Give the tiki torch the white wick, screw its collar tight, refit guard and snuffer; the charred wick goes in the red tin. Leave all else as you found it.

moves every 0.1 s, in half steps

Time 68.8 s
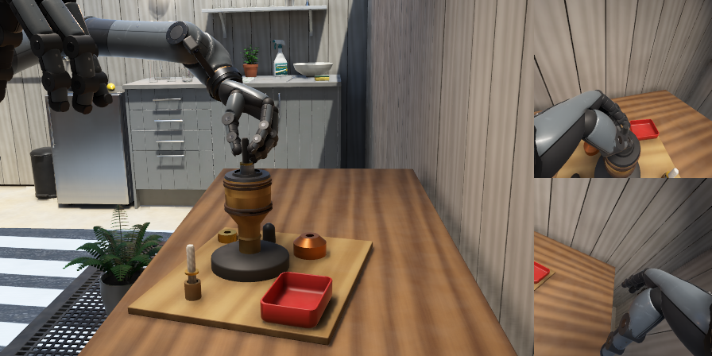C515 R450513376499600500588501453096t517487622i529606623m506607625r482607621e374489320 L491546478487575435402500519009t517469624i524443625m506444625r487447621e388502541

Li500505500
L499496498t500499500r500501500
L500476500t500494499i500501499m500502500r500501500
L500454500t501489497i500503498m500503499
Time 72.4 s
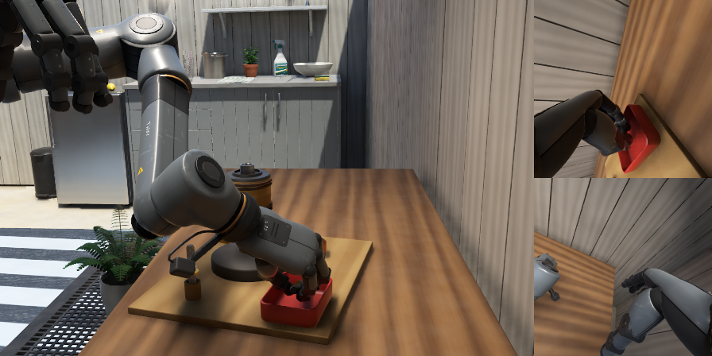C515 R450513376499600500588501453096t517487622i529606623m506607625r482607621e374489320 L509587434517580558404500528004t517466623i524447624m506445624r487451621e451507491

L501530502
L500516500
hold
hold
Lt501490497m500505498
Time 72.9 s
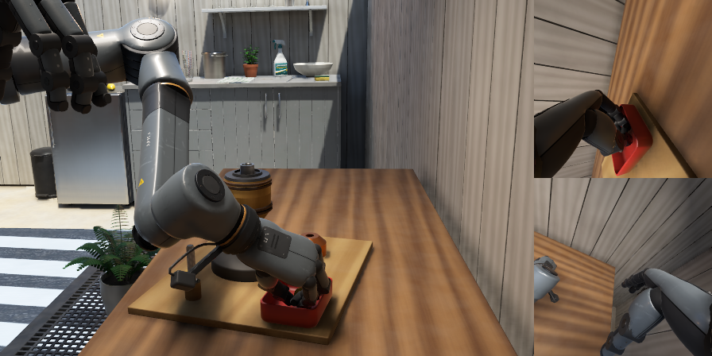C515 R450513376499600500588501453096t517487622i529606623m506607625r482607621e374489320 L509590434517580558404500529004t517466623i524446624m506445624r487451621e451509490

Lt501494498i500503499m500503499
Lt500498500i500501500m500501500
Lt499500500i500499500m500499500r500499500
L500502500500498500500t500501500i500498500r500498500
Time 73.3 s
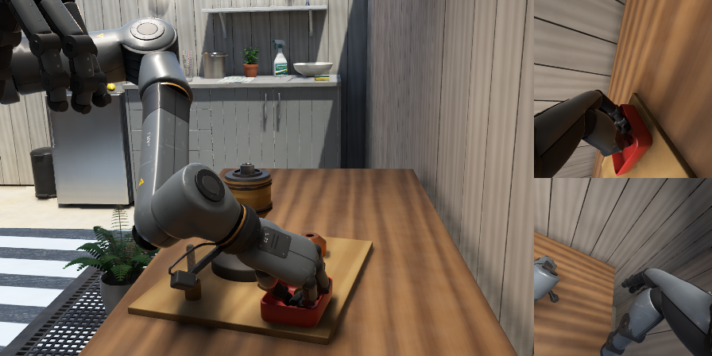C515 R450513376499600500588501453096t517487622i529606623m506607625r482607621e374489320 L509590434517580558404500529005t517467624i524446624m506445624r487451621e451509490

L500502500500496500500t500501500i500498500m500498500r500497500
Lt500502499i500497500m500497500r500497500
L500498500t500505499i501491500m500492500r499493500
L501474502t500510500i502484501m500486501r499484501
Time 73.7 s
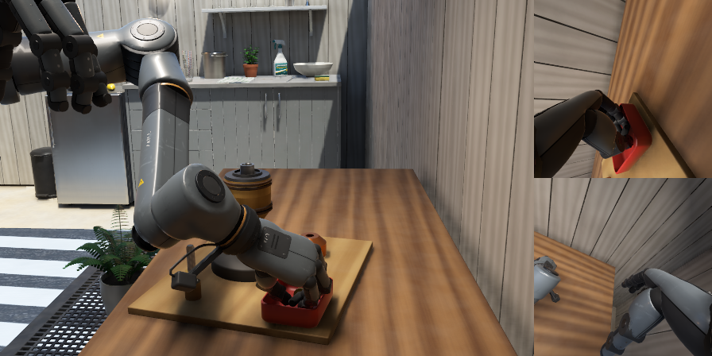C515 R450513376499600500588501453096t517487622i529606623m506607625r482607621e374489320 L509590434516580558404500527012t517470623i524442624m506441623r487446621e452509490

L501448502498500501500t500507500i501485500m500486501r499486500e493470512
L489434505490486503500t500502500i501494500m500494500r499490500e490466517
L472432510485468504500m500499500e490468515
L447438519480456503500m500502500r500498500
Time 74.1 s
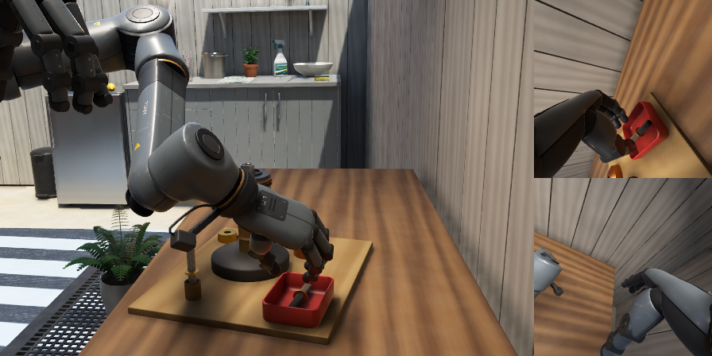C515 R450513376499600500588501453096t517487622i529606623m506607625r482607621e374489320 L506578435509584554401500516030t517476623i526430624m506430624r486432621e449502494

L422448526478448502500
L402464535475442499500
L390476539474440497500
L390486539476442494500e472484543
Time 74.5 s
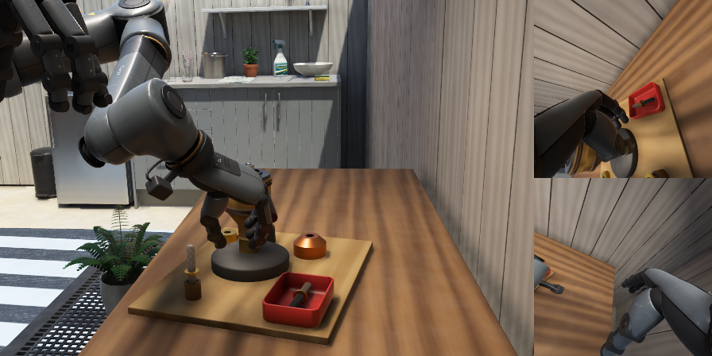C515 R450513376499600500588501453096t517487622i529606623m506607625r482607621e374489320 L485570441491593536403500475028t517476623i526430624m506431624r485431621e444499503

L400490536479448493500
L437494521489466497500
L474498509496484499500
hold
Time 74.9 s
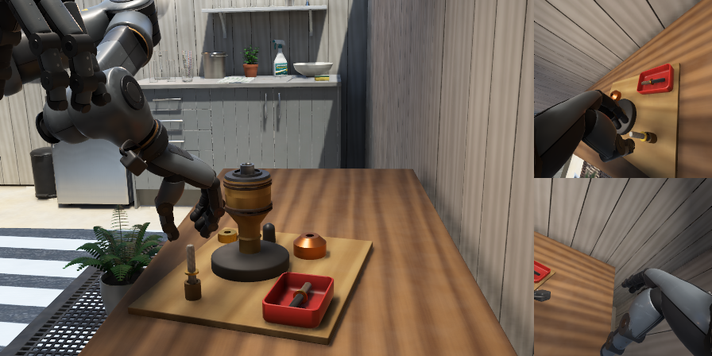C515 R450513376499600500588501453096t517487622i529606623m506607625r482607621e374489320 L471568446488597522413500450028t517476623i526430624m506431624r485431621e440497509

hold
hold
hold
hold
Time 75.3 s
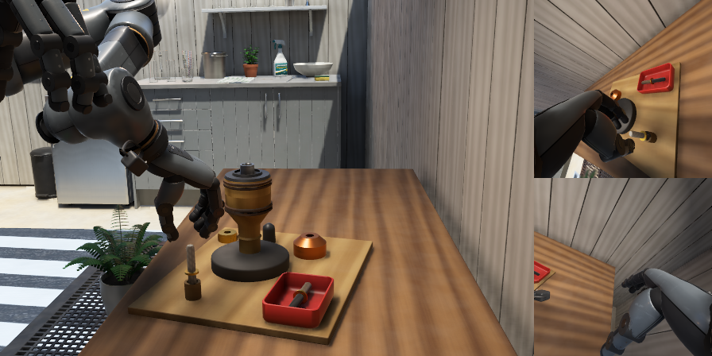C515 R450513376499600500588501453096t517487622i529606623m506607625r482607621e374489320 L471568446487597522413500450028t517476623i526430624m506431624r485431621e440497509

hold
hold
L498500501
hold
hold
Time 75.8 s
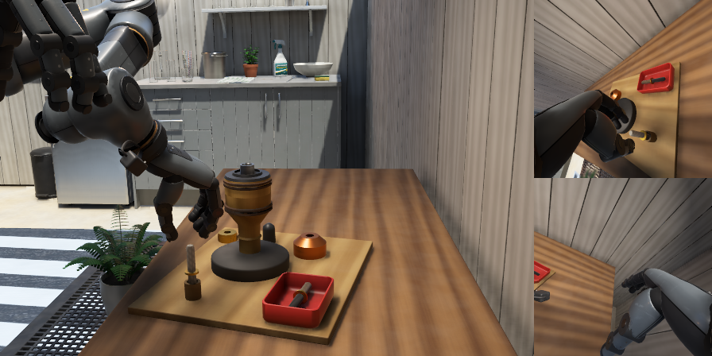C515 R450513376499600500588501453096t517487622i529606623m506607625r482607621e374489320 L470568446487597522413500450028t517476623i526430624m506431624r485431621e440497509

hold
L503510510t500496500i500503500m500504500r500505500
L505522519
L502532516i500503500m500504500r500505500
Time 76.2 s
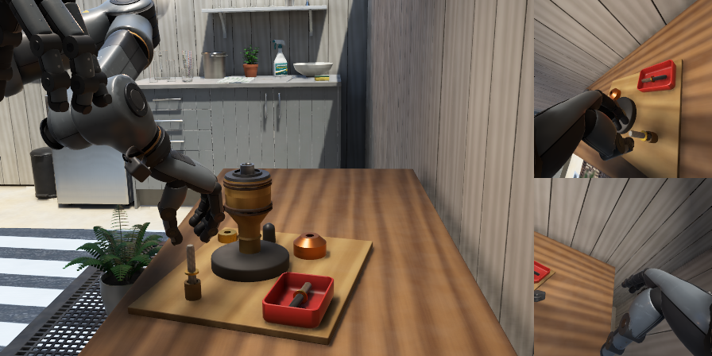C515 R450513376499600500588501453096t517487622i529606623m506607625r482607621e374489320 L471572448487597522413500450022t517472623i525433624m506434624r486435621e439497511

L500540508t500497500i500503500m500504500r500505500
L501542502i500503500m500504500r500505500
L500538500t499497500i500503500m500504500r500506500
L499522498t499497500i500503500m500504500r500506500
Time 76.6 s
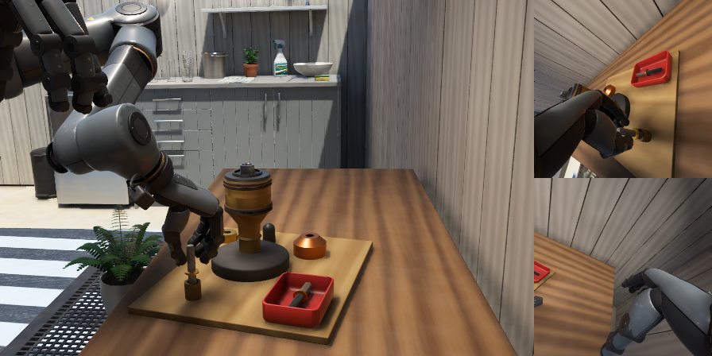C515 R450513376499600500588501453096t517487622i529606623m506607625r482607621e374489320 L471580449487596523413500450015t517470623i525437624m506439624r486442621e441501510

Lt500497500i500503500m500504500r501506500
Lt500497500i500503500m500504500r501506500
Lt500496500i500504500m500504500
Li500504500m500504500
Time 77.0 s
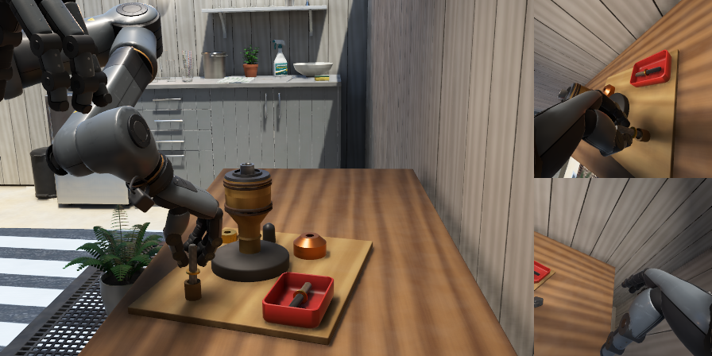C515 R450513376499600500588501453096t517487622i529606623m506607625r482607621e374489320 L471580449487597523413500450007t517466623i525440624m506444624r487448621e441501510

Lt500496500i500504500m500504500
L500496500t500499500i500501500m500499500r500499500
L499476502t501494498i500502499m500500499
L501450502t502489497i500505498m500501499
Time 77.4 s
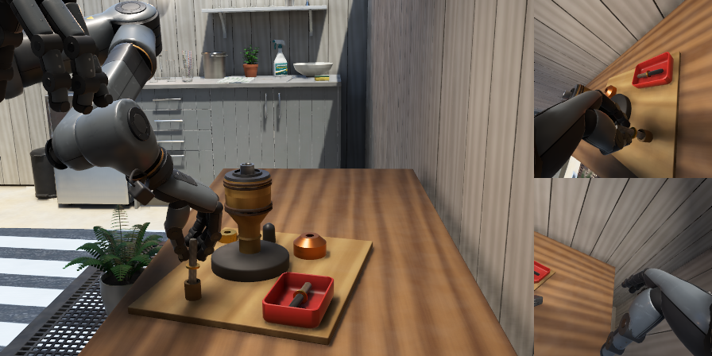C515 R450513376499600500588501453096t517487622i529606623m506607625r482607621e374489320 L471577449487597522413500450004t516464623i525441625m506446624r487448621e441500510

L502420501501504502500t502488496i499507497
L504398505500510500500i499509497m500503499e469460523
L513392517500514500500r500501500
L523394531502514499500
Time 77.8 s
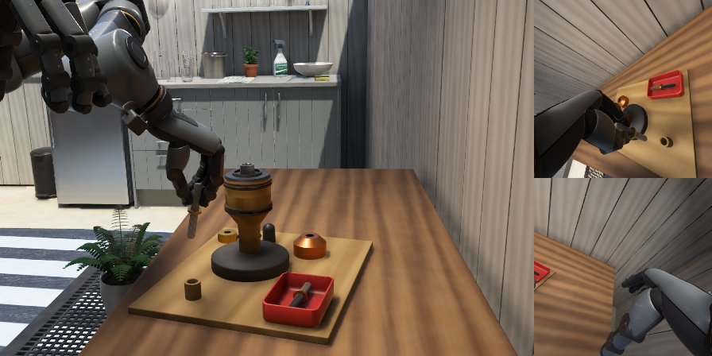C515 R450513376499600500588501453096t517487622i529606623m506607625r482607621e374489320 L473555452489597523410500457001t516461622i525440625m506448623r487448621e434493516

L533408545502514499500i499510497
L545422558500514500500
L555436570500516500500
L559448577502516499500
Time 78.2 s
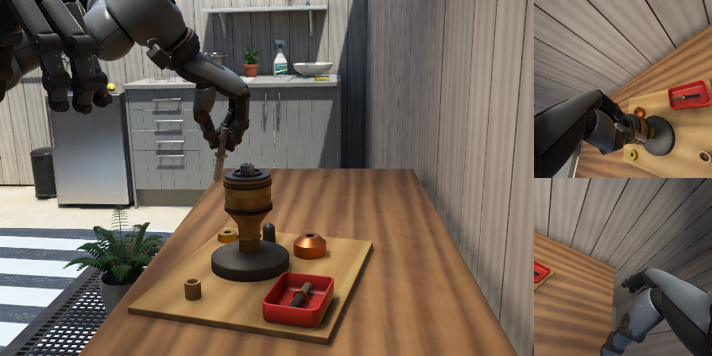C515 R450513376499600500588501453096t517487622i529606623m506607625r482607621e374489320 L483538465491597524405500467001t516462622i525441625m506449623r487448621e422491526

L551462571502514499500
L541472557500510500500
L526484532500506500500
L509494510
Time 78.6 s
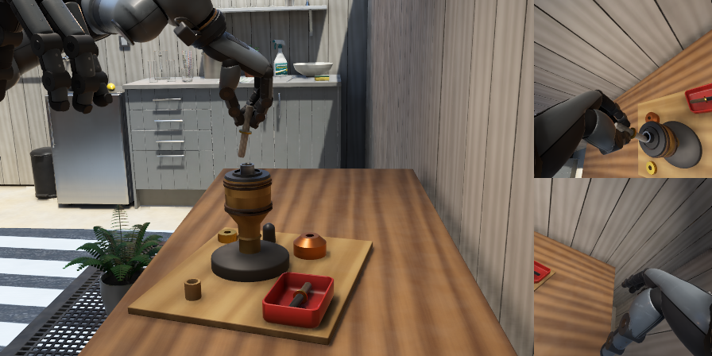C515 R450513377499600500588501453096t517487622i529606623m506607625r482607621e374489320 L491533476492597525403499474001t516462622i525441625m506449623r487448621e415492531

hold
L500500500
hold
hold
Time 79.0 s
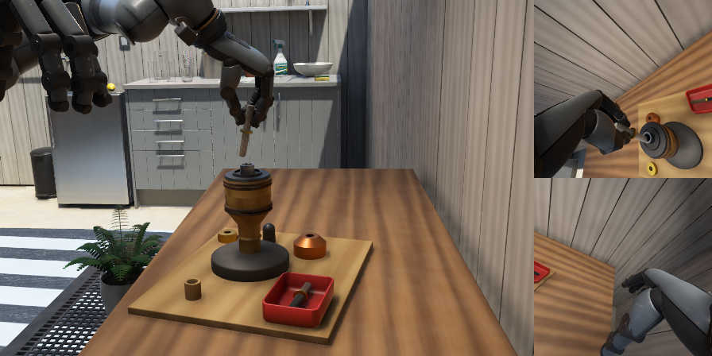C515 R450513376499600500588501453096t517487622i529606623m506607625r482607621e374489320 L491533476493597525404499474001t516462622i525441625m506449623r487448621e415492531

L496500501500500492500
L494502502498500484500
L493502504497500480500
L493504506497500482500
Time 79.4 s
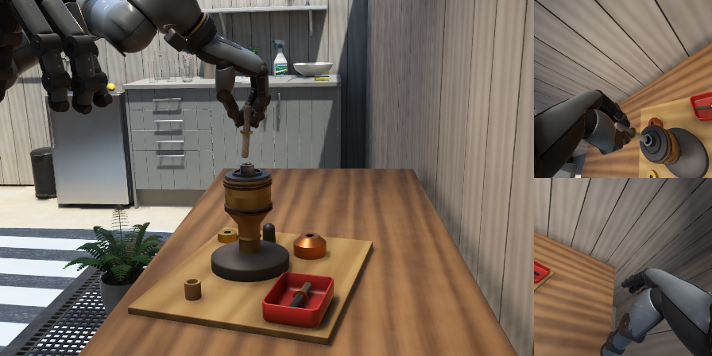C515 R450513376499600500588501453096t517487622i529606623m506607625r482607621e374489320 L490534477504597524404510474001t516462622i525441625m506449623r487448621e411492533

L497514503499500490500
L500526500
L499538498t504492497i499510496
L500544500
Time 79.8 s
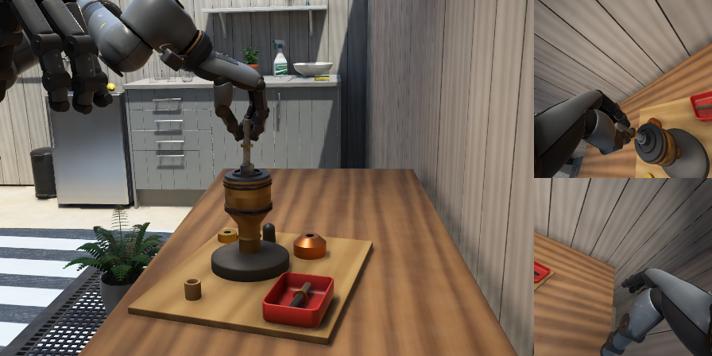C515 R450513376499600500588501453096t517487622i529606623m506607625r482607621e374489320 L490540477506597524404513474001t516462622i525441625m506449623r487449621e410493534

L500538500
L498530501
L498516501
hold
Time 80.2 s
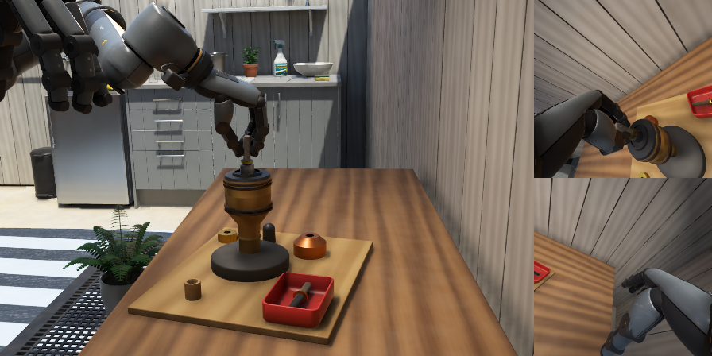C515 R450513376499600500588501453096t517487622i529606623m506607625r482607621e374489320 L490546477507597524404513474001t516463622i525441624m506449623r487449621e410493534

hold
L500500500t502493498i499507498
L500500500499498498500t501498499i500502499
Lt500501500i500499500m500499500r500499500
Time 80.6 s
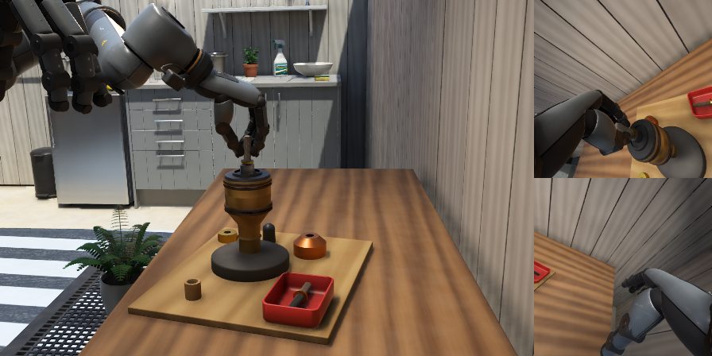C515 R450513376499600500588501453096t517487622i529606623m506607625r482607621e374489320 L490546477507597524405514473002t516463622i525441625m506449623r487449621e410493534

L500500500500498500500t500501500i500499500m500498500r500498500
Lt500502500i500499500m500497500r500497500
L499496498500498500500t500502500i500498500m500497500r500497500
L500476500500500500500t500506500i501495500m500492501r499493500
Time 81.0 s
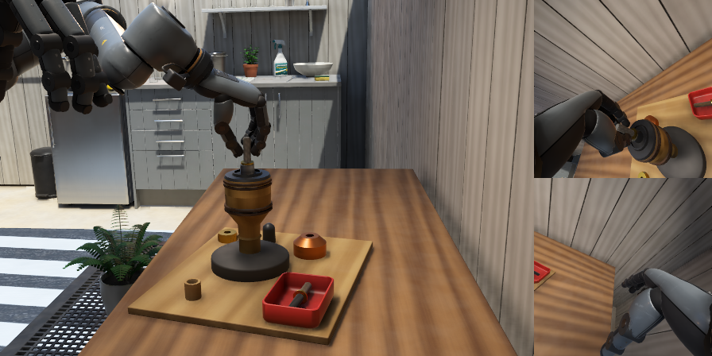C515 R450513376499600500588501453096t517487622i529606623m506607625r482607621e374489320 L490545477507597524405513472008t516466623i525438625m506445623r487445621e410493533

L500458500500504500500t501512501i501489500m500485502r498483500
L497456505500506500500t501516501i501485500m500484501r498480500
L495468512498506501500t500513501m500484501
L490502525494508502500t500508500r499491500e461512517
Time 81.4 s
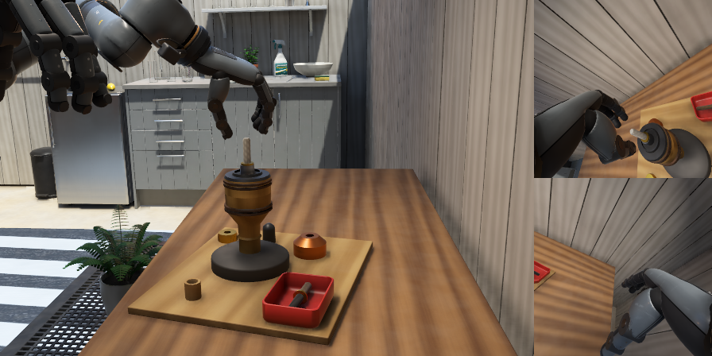C515 R450513376499600500588501453096t517487622i529606623m506607625r482607621e374489320 L490537479508597522404513476041t517482624i526423625m506426624r485425621e407493535

L486540539493512504500m500494500
L483572550491518505500
L479590560489522505500t500501500m500499500
L477598560487524506500
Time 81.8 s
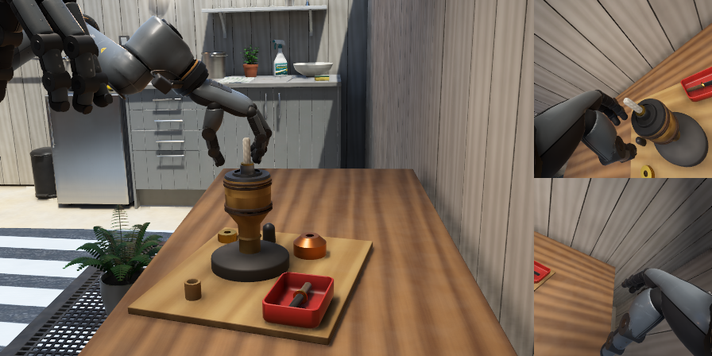C515 R450513377499600500588501453096t517487622i529606623m506607625r482607621e374489320 L486554490506599514401508489045t517484623i526422625m506422624r485422621e391495539

L477598560487524506500e429502507
L480600562487524506500e447502502
L482598561488524508500e465498501
L482592557488522508500e485494500
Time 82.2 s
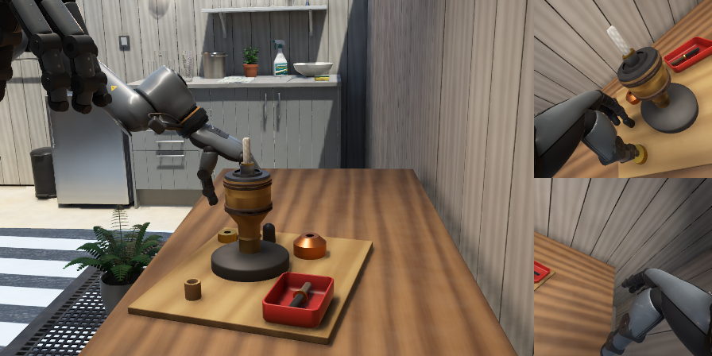C515 R450513376499600500588501453096t517487622i529606623m506607625r482607621e374489320 L481576503503600504400502507046t517484623i526422625m506422625r485422621e380495540

L484578548489518505500e509480493
L489548528493510504500
L494518510
L500504500
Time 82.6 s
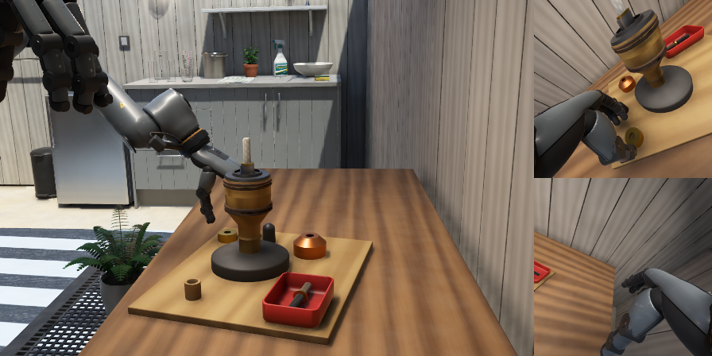C515 R450513376499600500588501453096t517487622i529606623m506607625r482607621e374489320 L479585509500600500401500514046t517484623i526422625m506422625r485422621e381492539

L500500500500500500500
hold
hold
L499516498t500497500i500503500m500503500r500503500
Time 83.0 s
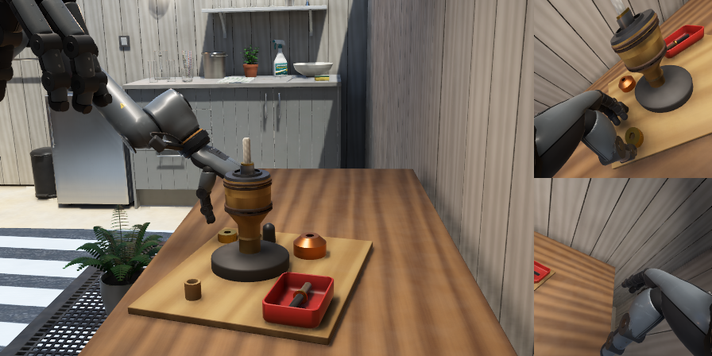C515 R450513376499600500588501453096t517487622i529606623m506607625r482607621e374489320 L479586509500600500401500514045t517484623i526422625m506422625r485422621e381492539

L497534497t500495500i500505500m500505500r500505500
L499538498t500495500i500505500m500505500r500506500e525506501
L500532500t500496500i500505500m500505500r501506500e525498499
L498518501501502502500t500496500i500505500m500505500r501506500e514500498
